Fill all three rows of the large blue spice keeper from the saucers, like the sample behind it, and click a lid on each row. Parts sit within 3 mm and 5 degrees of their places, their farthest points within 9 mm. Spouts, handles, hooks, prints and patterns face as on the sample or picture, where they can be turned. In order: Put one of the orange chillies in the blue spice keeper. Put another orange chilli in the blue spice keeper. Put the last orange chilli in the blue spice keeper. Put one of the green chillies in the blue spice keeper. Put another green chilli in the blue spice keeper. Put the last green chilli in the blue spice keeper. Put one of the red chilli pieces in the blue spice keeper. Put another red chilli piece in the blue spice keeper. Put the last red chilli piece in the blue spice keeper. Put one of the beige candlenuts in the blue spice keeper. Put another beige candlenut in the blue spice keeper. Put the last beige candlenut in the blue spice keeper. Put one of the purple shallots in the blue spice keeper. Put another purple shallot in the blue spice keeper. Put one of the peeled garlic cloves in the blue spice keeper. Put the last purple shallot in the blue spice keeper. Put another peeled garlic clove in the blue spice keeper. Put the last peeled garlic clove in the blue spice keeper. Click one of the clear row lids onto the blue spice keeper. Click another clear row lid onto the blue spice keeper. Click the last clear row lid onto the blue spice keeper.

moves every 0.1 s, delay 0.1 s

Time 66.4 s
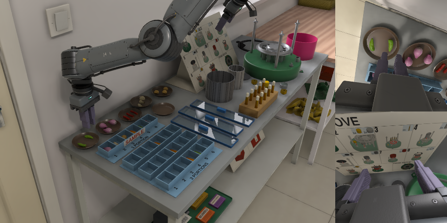C532 R564618629466587535554488583094e659549640 L432665498501600500547500588017e497574463

L497500500500497501500
hold
hold
hold
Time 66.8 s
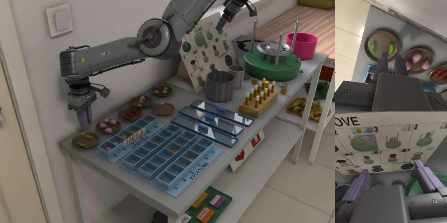C532 R564618629466587535554488583094e659549640 L430665498500600500541500591017e496574464

hold
L501503500
L501507499
L502513498500499500500
L502518498
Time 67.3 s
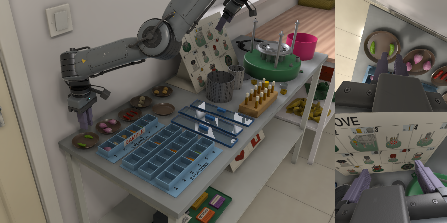C532 R564618629466587535554488583094e659549640 L430667497500600500541500591017e496574464

L502521499500499500500
L500521501
L499515501
L499508499
